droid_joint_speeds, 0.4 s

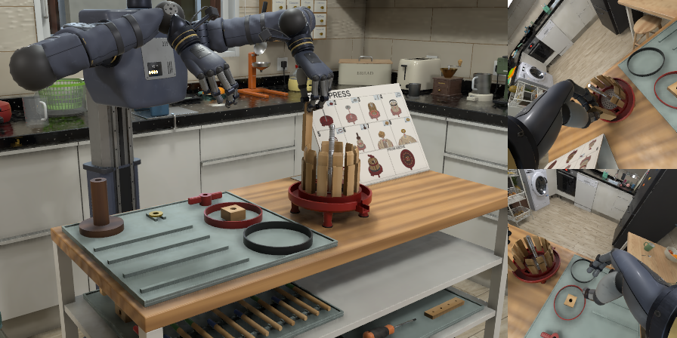R joints 80 57 -63 127 60 -87 89, 511 -181 302, 11 32 -94, 95 -31 0, 30, tips 14 24 124, 24 69 125, 6 69 125, -10 40 66, -21 39 59. L joints 101 30 -94 95 75 -69 51, 588 58 262, -8 4 -100, -95 31 9, 3, tips 15 -39 125, 22 -57 123, 4 -57 121, -10 -40 66, -21 -39 59. Torso joints 808. Base. Camera 1328 -1183 499, -57 78 -27, 81 59 0

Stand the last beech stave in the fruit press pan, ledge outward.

[0.02, 0.00, -0.03, 0.00, 0.01, 0.01, 0.01, 0.68, 0.000, 0.000, 0.000, 0.000, 0.000, 0.000, 0.000, 0.000, 0.000, 0.000, 0.000, 0.000, 0.000, 0.000, 0.000, -0.18, -0.02, -0.19, -0.01, -0.23, 0.24, 0.13, 1.00, 0.000, 0.000, 0.000, 0.000, 0.000, 0.000, 0.000, 0.000, 0.000, 0.000, 0.000, 0.000, 0.000, 0.000, 0.000, 0.000, 0.000, 0.000, 0.000]
